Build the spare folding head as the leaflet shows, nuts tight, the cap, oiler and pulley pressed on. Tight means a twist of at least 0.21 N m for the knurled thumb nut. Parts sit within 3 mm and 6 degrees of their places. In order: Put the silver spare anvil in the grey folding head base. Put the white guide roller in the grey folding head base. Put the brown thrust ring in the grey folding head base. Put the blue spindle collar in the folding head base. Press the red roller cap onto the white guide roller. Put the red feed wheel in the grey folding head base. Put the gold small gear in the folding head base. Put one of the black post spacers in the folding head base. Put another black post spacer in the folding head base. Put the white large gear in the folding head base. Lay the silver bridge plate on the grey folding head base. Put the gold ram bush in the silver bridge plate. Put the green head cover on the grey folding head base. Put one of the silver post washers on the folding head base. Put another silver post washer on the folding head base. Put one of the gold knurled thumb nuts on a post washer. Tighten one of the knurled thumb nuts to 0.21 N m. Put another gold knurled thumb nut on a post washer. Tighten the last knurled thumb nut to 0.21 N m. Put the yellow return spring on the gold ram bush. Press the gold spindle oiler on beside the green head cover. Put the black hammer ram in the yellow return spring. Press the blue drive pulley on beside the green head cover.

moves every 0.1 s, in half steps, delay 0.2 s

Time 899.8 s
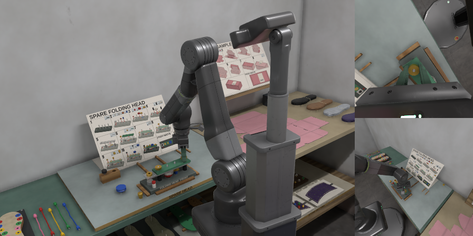C524 R492703599500600500500500400027e513570548

hold
R502498500500524500500
R502498500500546500500
R502498500500534500500
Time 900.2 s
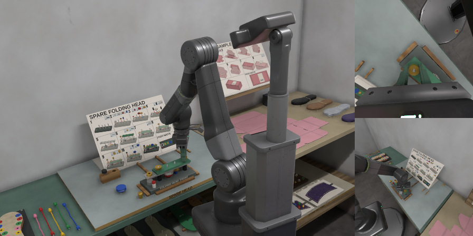C524 R492703599500600500487500401027e513570548

hold
hold
R502498500500524500500
R502498500500546500500
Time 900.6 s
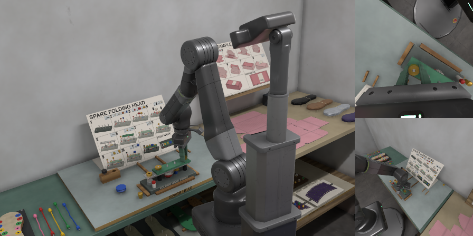C524 R492703599500600500468500405027e513570548

R502498500500534500500
hold
hold
R502498500500500500511
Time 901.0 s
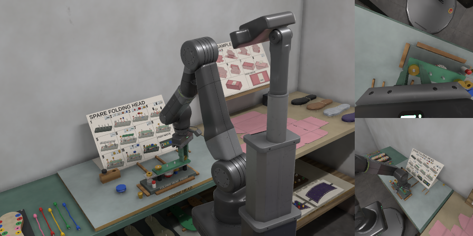C524 R492703599500600500448500415027e513570548

hold
hold
hold
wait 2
R500500498500496500500
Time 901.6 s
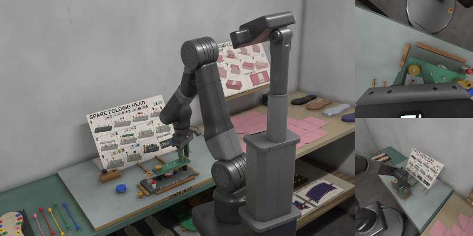C524 R492703599500600500448500415038e513570548

R500500498500478500500
R502500498500454500500
R502498500500426500500
R502498500500404500500
R500500498500396500500
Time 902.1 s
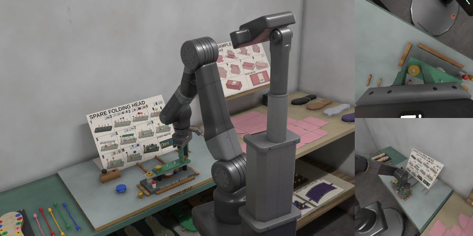C524 R492703599500600500464500407038e513570548

R500500498500394500500
R502498500500394500500
R502498500500394500500
R500500500500394500500
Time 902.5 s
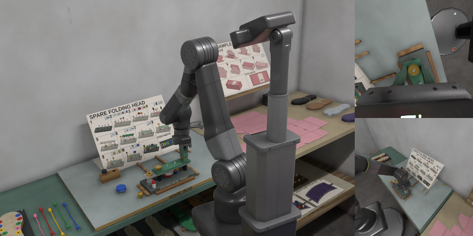C524 R492703599500600500548500412038e513570548

R500500498500398500500
R502498498500416500500
R502498500500440500500
R500500500500468500500
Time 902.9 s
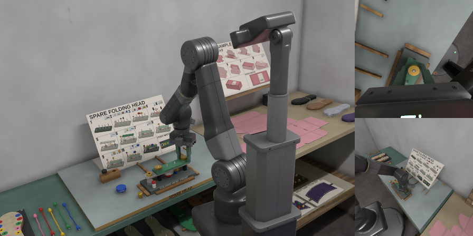C524 R492703599500600500593500464038e513570548

hold
hold
R502498498500500500462
hold
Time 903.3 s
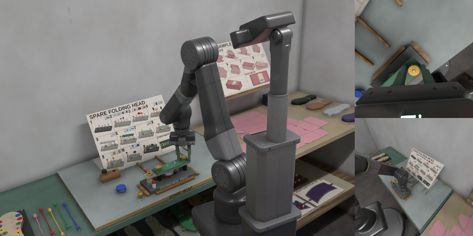C524 R492703599500600500600500492038e513570548

hold
hold
R502500500
hold
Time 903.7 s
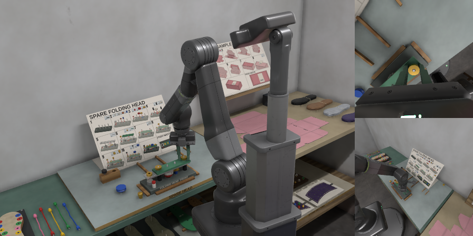C524 R492703599500600500600500492029e513570548

R502500500500502500500
R502500500500512500500
R502500500500526500500
R502500500500542500500
R502500500500554500500
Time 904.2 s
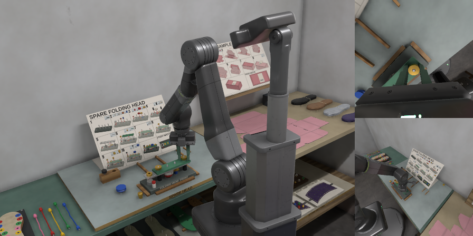C524 R492703599500600500599500486029e513570548

R502500500500548500500
R502500500500534500500
R502500500500520500500
hold
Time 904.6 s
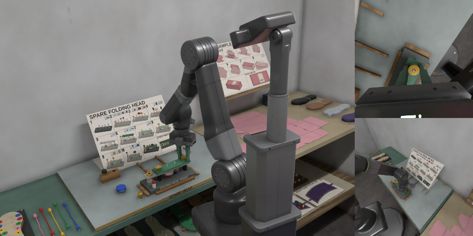C524 R492703599500600500589500454029e513570548

hold
R502500498500528500500
R502500498500548500500
R502500500500534500500
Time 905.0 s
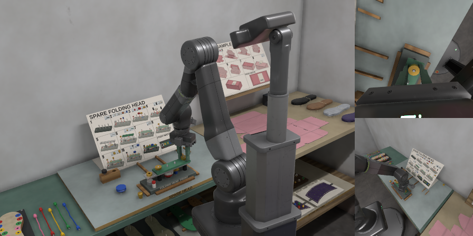C524 R492703599500600500582500443029e513570548

R502500500500512500500
hold
hold
R502500498500524500500
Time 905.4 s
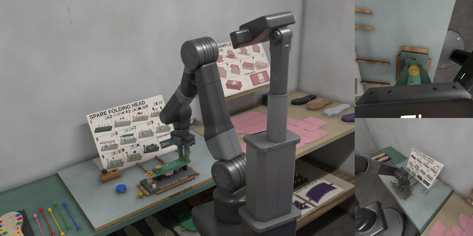C524 R492703599500600500572500430027e513570548

R502500498500544500500
R502500498500532500500
hold
hold
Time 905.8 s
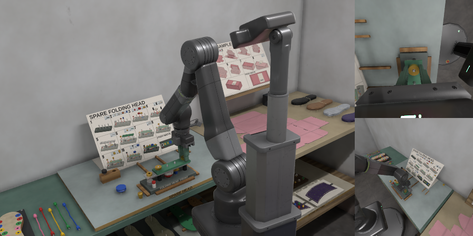C524 R492703599500600500558500419027e513570548

R502500500500528500500
R502500500500550500500
R502500498500538500500
hold
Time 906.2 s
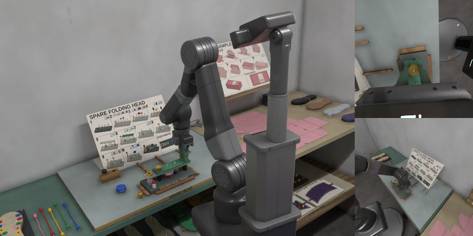C524 R492703599500600500546500411027e513570548

hold
R500500500500506500511
hold
hold
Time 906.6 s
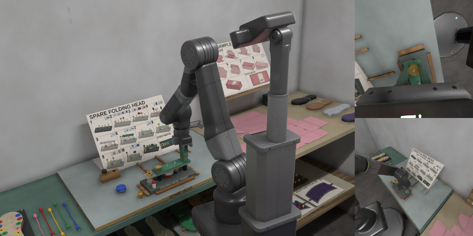C524 R492703599500600500537500407027e513570548

hold
R502498498500500500500
R502498498500486500500
R502498500500470500500
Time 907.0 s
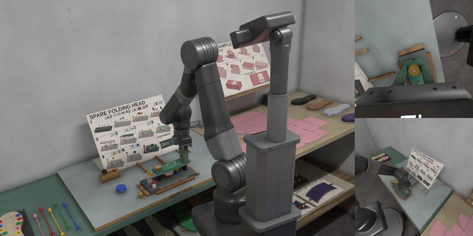C524 R492703599500600500535500406038e513570548

R500500500500450500500
R500500500500438500500
R500498498500446500500
R502494500500460500500
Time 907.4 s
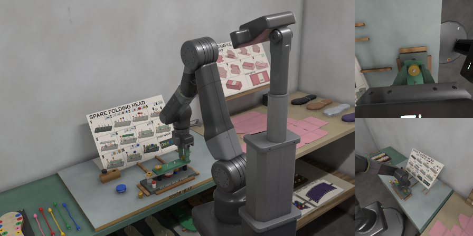C524 R492703599500600500561500420038e513570548

R502472502502474500500
R503448512504484500500
R505444540504480498500
R507452570505472495495
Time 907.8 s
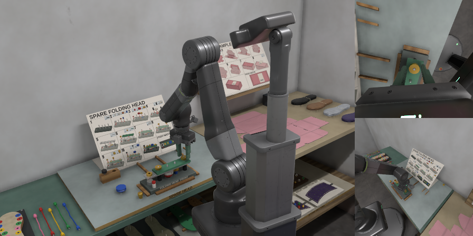C524 R492697601500600501581501441038e516568544

R505470588507466495500
R505484590509466495500
R505492586509466495500
R502496584510466497500
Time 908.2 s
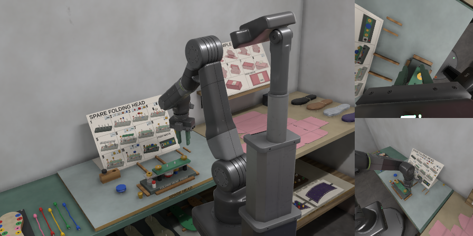C524 R493690616502600506591500459033e517569547

R500500583510466499500
R500502581510466499500
R499502577510466499500
R499504577510464499500
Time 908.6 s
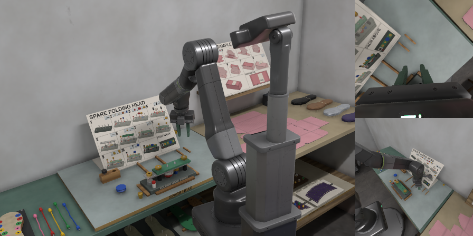C524 R493689635502599513599500485033e514573557

R499504577510464501500
R497506575510466501500
R497508573510466503500
R495508573510466503500
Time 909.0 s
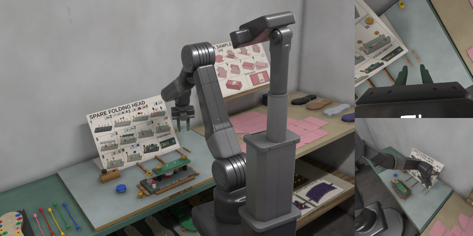C524 R493691653498598520599500512033e512578567

R495510575510466503500
R493512575510466503500
R493514575509466505500
R491516576509466505500
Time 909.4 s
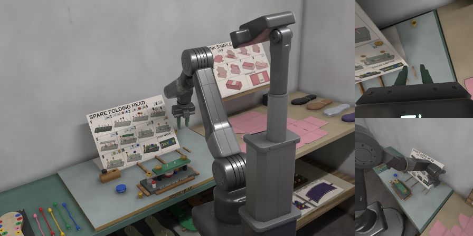C524 R491693670490596525593500538033e512584577

R491518576509466505500
R489522576509464505500
R488528578509466507500
R483534577509466507500
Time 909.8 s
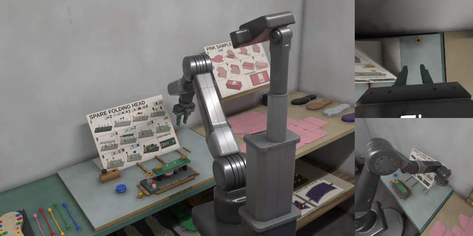C524 R489697687479594527579500561033e512594590

R482538567507468505500
R480540553505474505500
R484532532505482505500
R490522515502490504500
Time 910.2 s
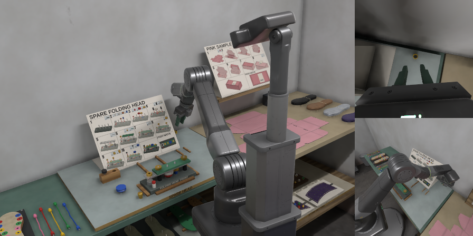C524 R485706703469592524562500579033e512609603

R495510505502496502500
R498506500502498500500
hold
hold
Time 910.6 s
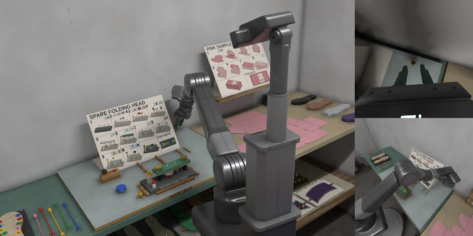C524 R483711707465591524556500583033e512617609

R500498498
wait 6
R498498498
hold
R500498496
hold
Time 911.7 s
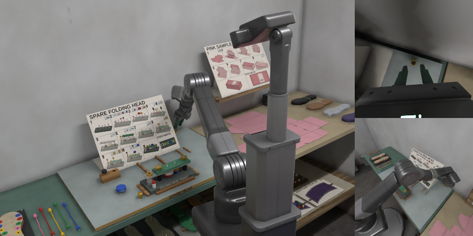C524 R483711707465591524556500583033e511617609

hold
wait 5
R493516505
R485534510
R483542510
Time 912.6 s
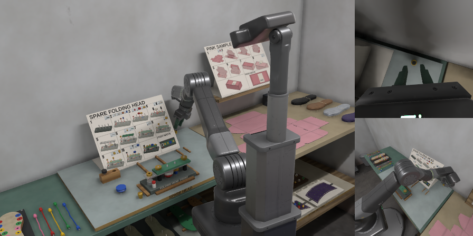C524 R483711707465591524556500583033e511617608

R485538508
R489526505
R494514503
R498504500
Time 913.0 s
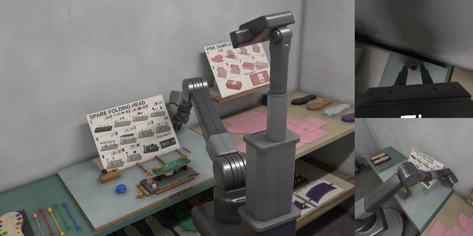C524 R479720709465591524556500583033e509625612

hold
hold
R500500498500500500481
hold
hold
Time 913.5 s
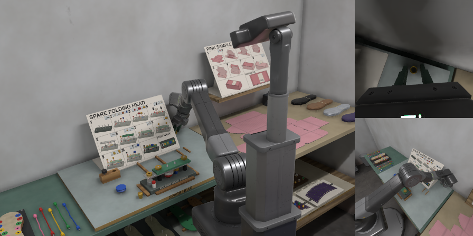C524 R478721710465591524556500583033e509626612

hold
hold
hold
R507476491500500500494
R516450482
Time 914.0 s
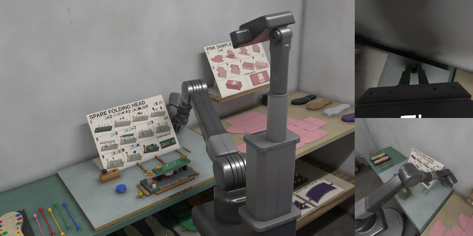C524 R478721710465591524556500583018e509626612

R527430460
R533432437
R528440420500502500500
R519452411500504500500
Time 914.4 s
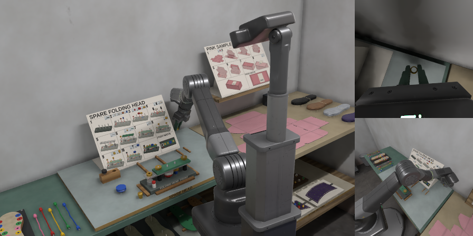C524 R482712706465591524556500583018e511617608

R508460404498508500500
R500466403498512500500
R492470402500514498500
R486472401500516498500
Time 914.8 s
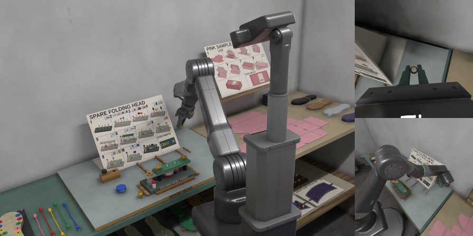C524 R486701687465590525559500581018e515597594

R482474402500516500500
R478476402498516500500
R476478402498518500500
R474480403500518500500
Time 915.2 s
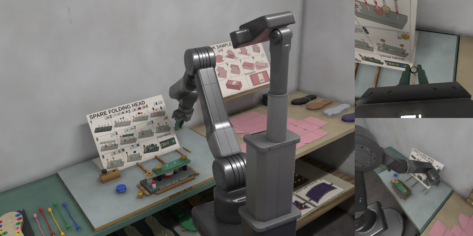C524 R484695665469590530568499573018e514583576

R472482403500518500500
R470484403500518500500
R468486403498518500500
R468488403498518500500
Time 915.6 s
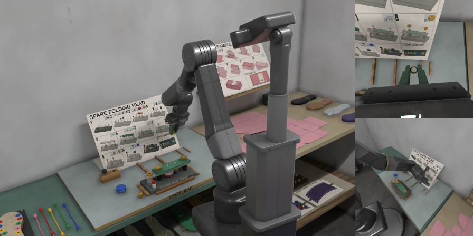C524 R478691643473590533578500563018e513574559

R468492403500520500500
R468496403500520502500
R466498403498518502500
R466500403498518502500
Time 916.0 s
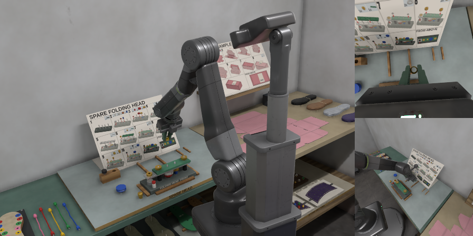C524 R471688622479591537586499551018e514569544

R464506406500518500500
R464510406500518500500
R464516406498518502500
R467522409498516502500
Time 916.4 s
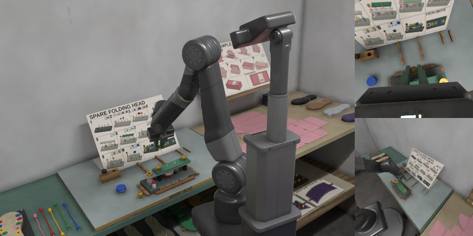C524 R463688600484590540592499539018e514567534

R472530421498514500500
R478536436498512500500
R485534462498508500500
R494524483
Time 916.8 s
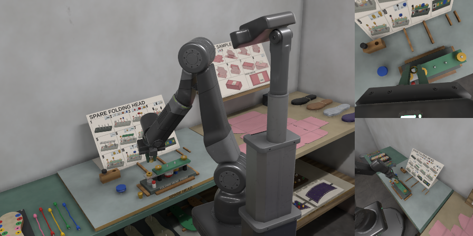C524 R456693581488590541596500528018e509567528

R499514494
R502506498500502502500
R502502500
hold
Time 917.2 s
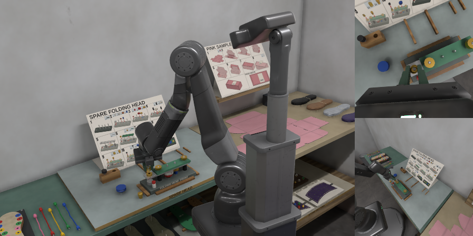C524 R454699575490591541597500525018e503569528

R502500502
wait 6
R502500502
hold
hold
hold
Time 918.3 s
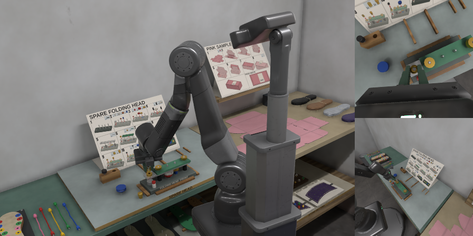C524 R454699575490590541597500524018e503569528

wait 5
R500510502
R500518502
R502516500
R502508500
hold
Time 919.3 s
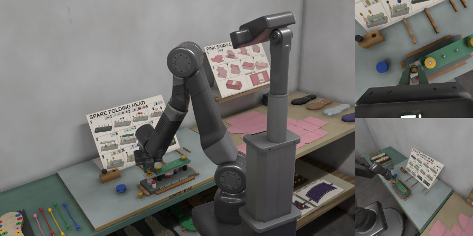C524 R454701575490590541597500524018e501570529

hold
R502502500500500500510
R502502500500500500508
hold
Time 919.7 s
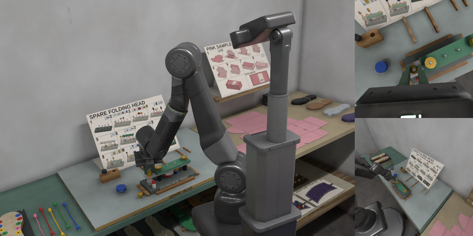C524 R454702575490590541597500524018e500570530

hold
R500496500
R503474490498502500500
R503456477496504499500
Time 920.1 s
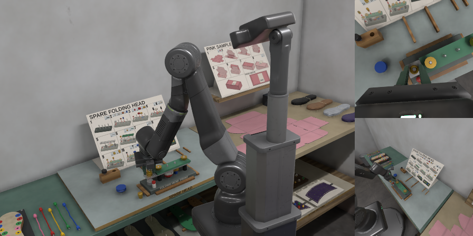C524 R454703575490590541597500524026e499571530

R495462460486510498500
R482482450475516495510
R472506451471520494500
R470524455469522496500
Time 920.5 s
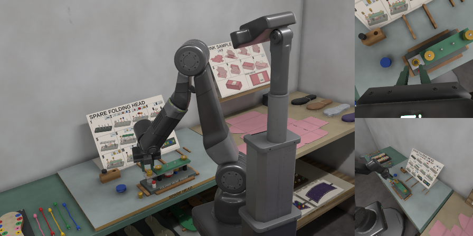C524 R453696569493594535598501518026e506568525

R473538463469520498500
R478544472472520500500
R486542482476518501500
R493536489480512500500
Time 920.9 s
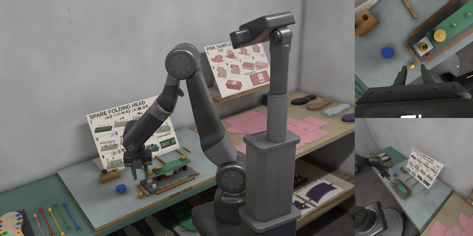C524 R447702559500599513600500503036e499570525

R497524494488508501500
R502514498494504501500
R504506498
R502502500
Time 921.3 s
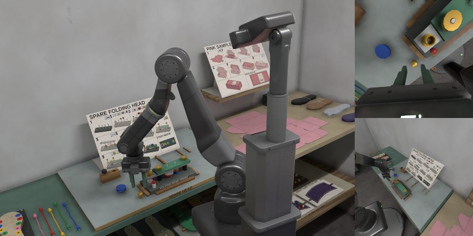C524 R445709557500600501600500494036e491574529

hold
hold
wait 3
R502516498
R502532498
